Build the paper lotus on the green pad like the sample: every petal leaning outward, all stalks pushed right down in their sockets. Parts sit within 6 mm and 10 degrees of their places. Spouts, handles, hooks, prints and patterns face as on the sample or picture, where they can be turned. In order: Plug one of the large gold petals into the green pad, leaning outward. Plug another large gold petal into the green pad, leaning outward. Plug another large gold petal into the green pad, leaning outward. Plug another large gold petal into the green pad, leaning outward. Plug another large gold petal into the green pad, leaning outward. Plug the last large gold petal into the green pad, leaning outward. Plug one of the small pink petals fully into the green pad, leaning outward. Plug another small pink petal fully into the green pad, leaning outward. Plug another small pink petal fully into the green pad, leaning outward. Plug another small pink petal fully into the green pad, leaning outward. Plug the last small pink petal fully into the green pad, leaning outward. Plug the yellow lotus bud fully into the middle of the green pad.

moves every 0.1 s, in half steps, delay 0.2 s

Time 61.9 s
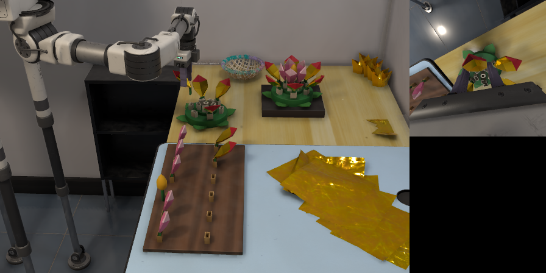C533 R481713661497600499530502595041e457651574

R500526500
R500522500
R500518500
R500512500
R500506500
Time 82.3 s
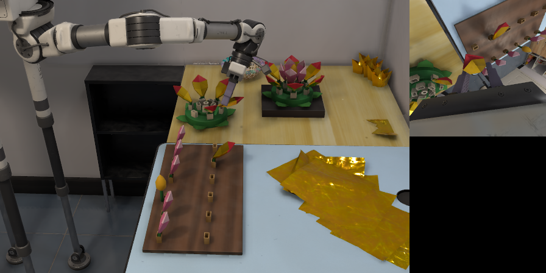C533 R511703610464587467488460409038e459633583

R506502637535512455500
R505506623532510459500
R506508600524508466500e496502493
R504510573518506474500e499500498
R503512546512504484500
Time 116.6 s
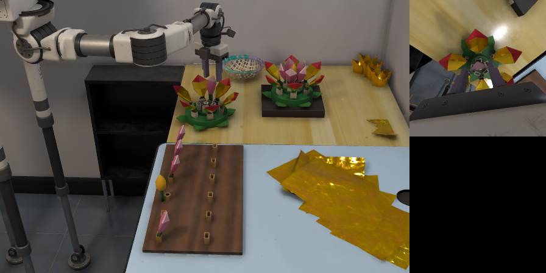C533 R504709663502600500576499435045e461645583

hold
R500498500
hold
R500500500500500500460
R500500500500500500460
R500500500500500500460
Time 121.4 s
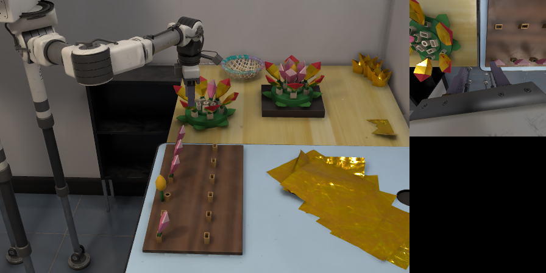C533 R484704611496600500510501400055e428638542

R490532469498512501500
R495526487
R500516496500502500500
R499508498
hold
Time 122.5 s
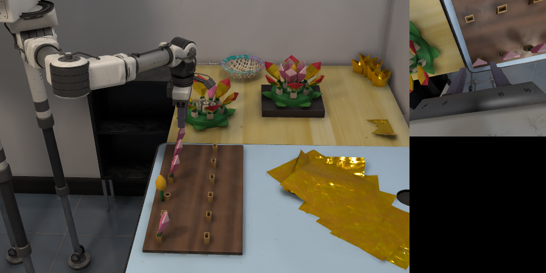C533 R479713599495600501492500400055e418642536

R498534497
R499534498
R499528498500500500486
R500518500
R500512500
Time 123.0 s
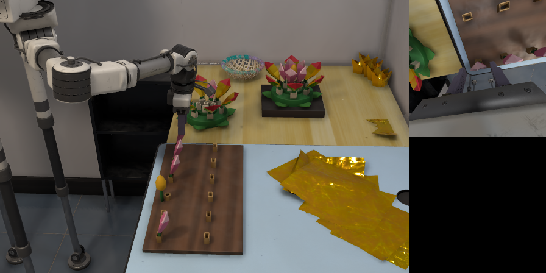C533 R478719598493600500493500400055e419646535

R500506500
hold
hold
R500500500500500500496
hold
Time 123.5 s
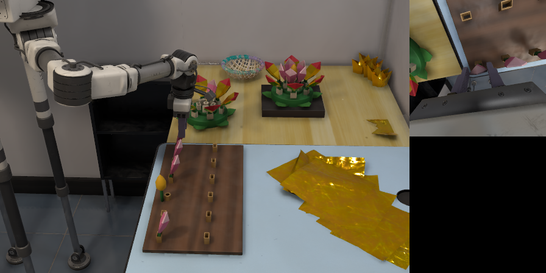C533 R478722598493600500493500400041e419647535

R500500500500500500496
hold
hold
hold
hold
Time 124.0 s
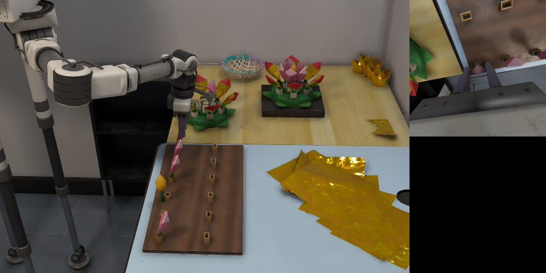C533 R478722598493600500493500400034e419647535

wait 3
R500490500
R500476500e497484499
R501450502e499468503
R503426505e497458502
R510402517500504500500e505448509
R517390534500506500500e520446519
R532396560501510497500e543448536
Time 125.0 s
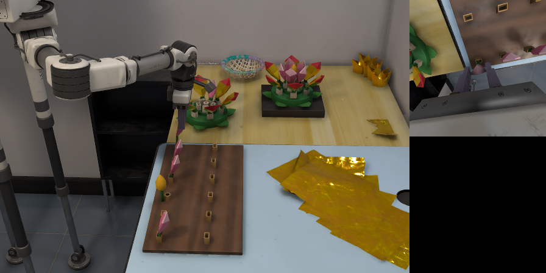C533 R479713598494600500493500400034e418642536

R542412582501514497500e563454552
R553438603501518497500e581466567
R559462614500520496500e588474579
R562486619500520496500e591488589
R562496619500520496500e585490594
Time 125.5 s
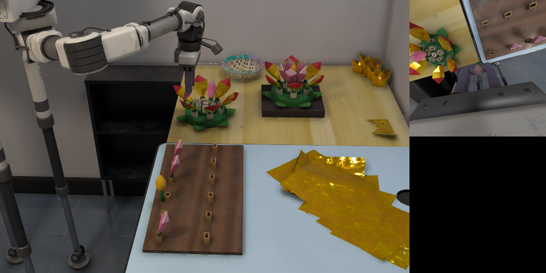C533 R487690614495600501483500401034e430630545

R559502614500520496500
R553504603500518496500
R544508583500514496500
R535510563500510496500e536504560
R522510538499506498500e519498538
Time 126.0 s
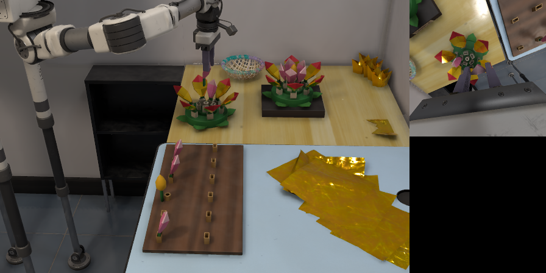C533 R501688642498600500466500406034e450628568

R512508521499504498500e510498522
R506510506
R504510503
R500506500
hold
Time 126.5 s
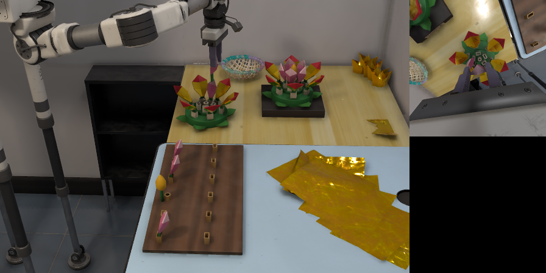C533 R507691652500600500461500408034e455629578

hold
hold
R501508502501502502500
R503518501500502504500
R503540501
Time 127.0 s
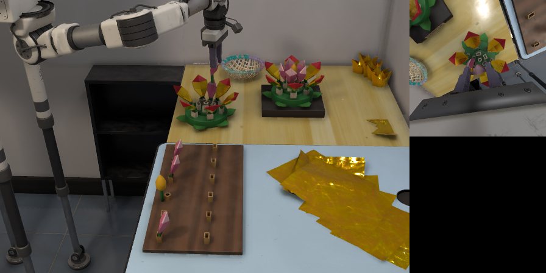C533 R507691652500600500461500408034e455629578

R500558500
R500568500498500501500
R499566498e504526500
R502552499
R500538500
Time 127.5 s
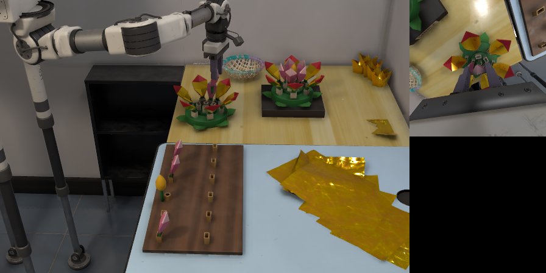C533 R507703652498600499460498408034e457636578

R500528500
R500526500
R500520500
R500514500
R500506500
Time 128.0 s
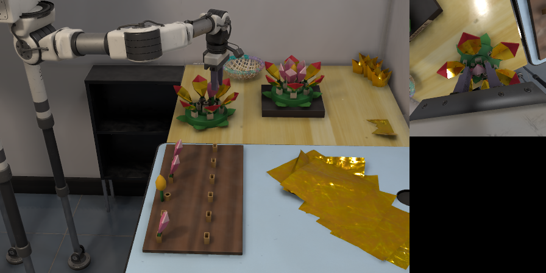C533 R507712652498600499460498408034e458640578

hold
hold
R500502500500500500511
hold
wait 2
R500496500
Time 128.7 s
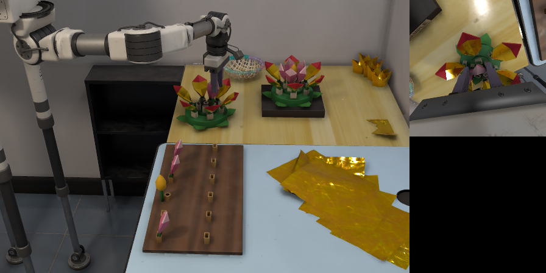C533 R507714652498600499460498408044e458641578

R500490500
R500480500
R500470500
R502466499e497480499
R502470499501500497500e496480497
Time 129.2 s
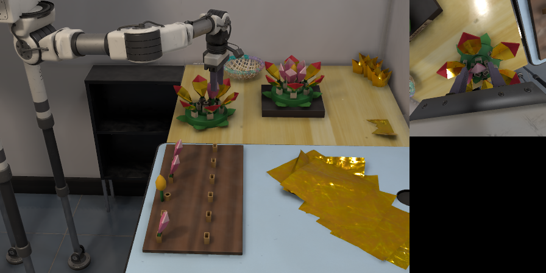C533 R507711652498600499460498408045e458641578

R503480498e494484494
R502488499503500496500
R503492498
hold
hold
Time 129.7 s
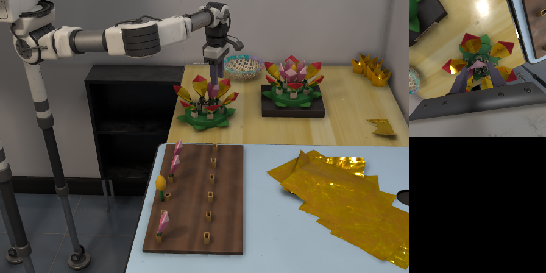C533 R507706652500600500461500408045e457637578

hold
R500500500500500500460
R500500500500500500460
R500500500500500500460
R500500500500500500460
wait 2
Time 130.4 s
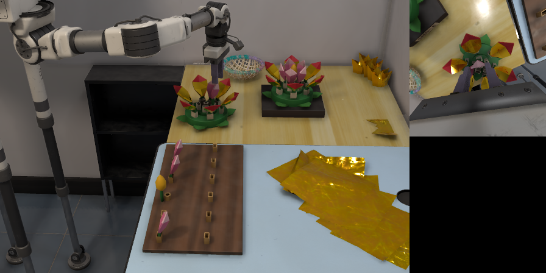C533 R507705651500600500460500408026e457637577

hold
hold
R500504500
R500510500
R500518500
R500522500
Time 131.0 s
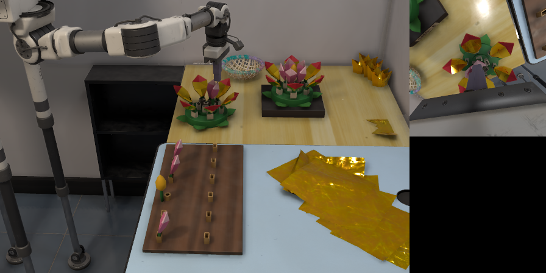C533 R507705651500600500460500408000e457637577

R500524500
R500526500
R500524500
R498518501
R498518501
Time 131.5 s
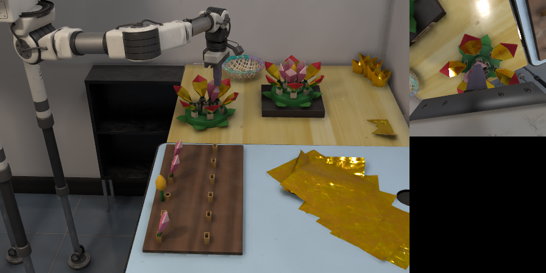C533 R508710651500600500460500408000e457639577

hold
hold
hold
hold
R500492500
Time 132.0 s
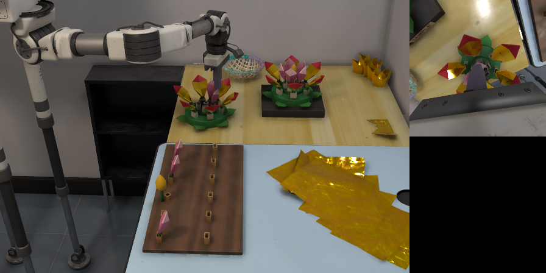C533 R508712651500600500460500408000e458641577

R500478500500500500540
R498456497500500500540e494470497
R494440485500498500540
R480440452500494500540
R466452418501490502540
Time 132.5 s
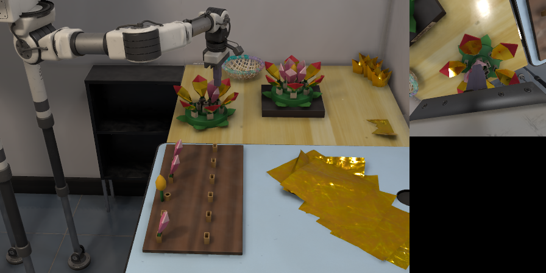C533 R507709651500600500460500408000e457638577

R455474392499488503538e437480409
R451488385500486504500e429488407
R449498382500484504500e420492407
R448500380500484504500e416500412
R450502379499484503500e410502418
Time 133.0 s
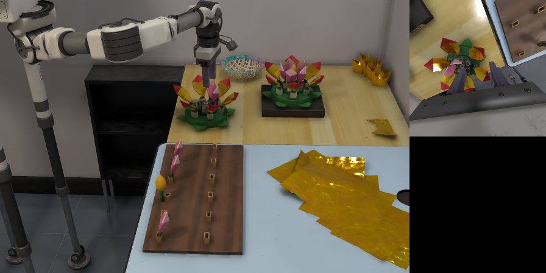C533 R499699632499600500468500405054e445632560

R450502379499486503500e408504426
R448502380499486503500e405506434
R449502382500486504500e402504440
R451512385500486504500e404510448
R456526394499486503500e415516458
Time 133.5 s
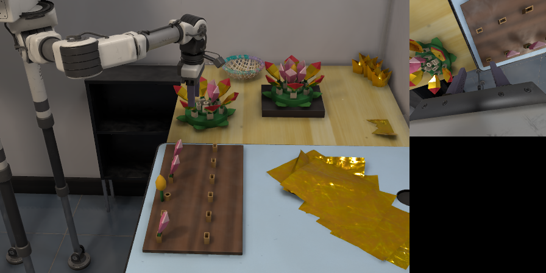C533 R487699602497600501481500402054e423633540

R467544420499490503500e438522471
R478556448499494503500
R490554474498496501500
R495542487
R498528497
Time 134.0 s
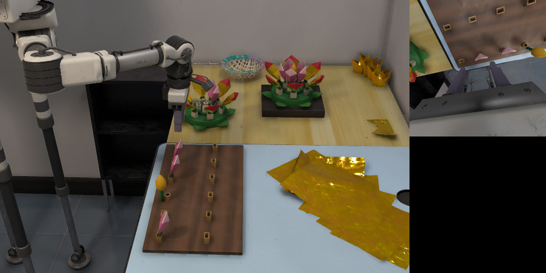C533 R477706579495600501491500400054e405638530

R500516500
hold
R500502500
hold
hold
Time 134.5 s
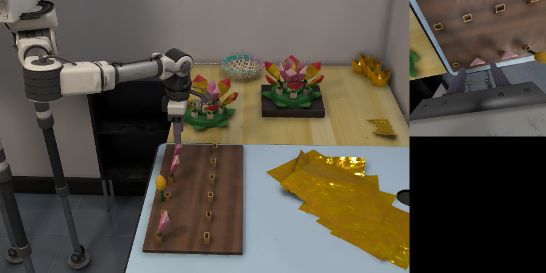C533 R476713578495600500492500400054e404641530

hold
R501506502501500502500
R504514503
R504526503
R501534502
R500534500e508512502
R500528500500500500487
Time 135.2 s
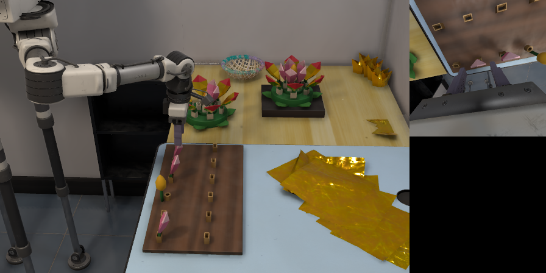C533 R477716578494600501492500400054e405643530

R500518500
R500512500
hold
hold
R500500500500500500496
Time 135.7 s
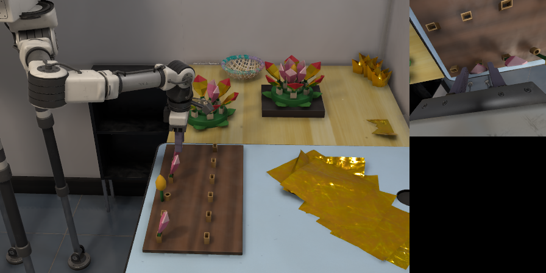C533 R477722578494600501492500400041e406645530

hold
R500500500500500500495
hold
hold
hold
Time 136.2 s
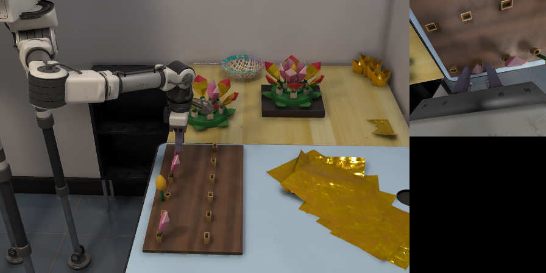C533 R477722578494600501492500400034e406646530

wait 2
R500490500
R500476500
R501452502
R501432506500504500500
R504408519500512500500e505450509
R509394536500524500500e516438516
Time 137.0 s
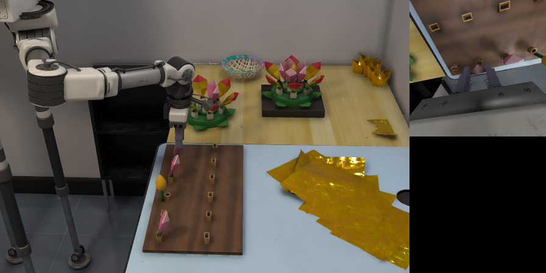C533 R477717578494600501492500400033e405644530

R518398565500540500500e534438524
R527414588499556498500e551444533
R532438606499570498500e566448543
R535458616501578497500e573452553
R536478622501582497500e582474557
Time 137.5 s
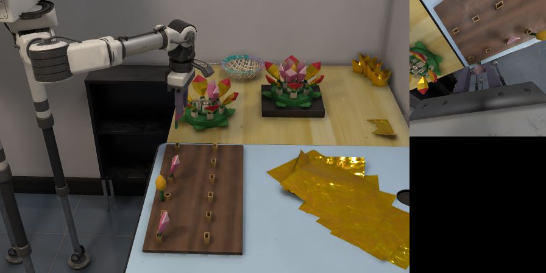C533 R480694590495600501466500406033e411630534

R535490623498582497500e588498558
R535498623498584497500e588498567
R536502622499584498500e584492576
R532504615499578498500e580506577
R528506603497570499500e572512574
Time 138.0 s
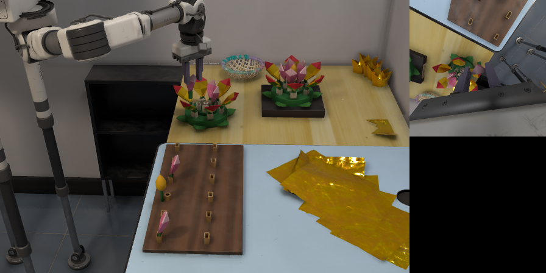C533 R489688619499600502414500449033e432624549

R524506583497558499500
R519506563499544498500
R513508539502528499500
R507508521502516499500
R504510507
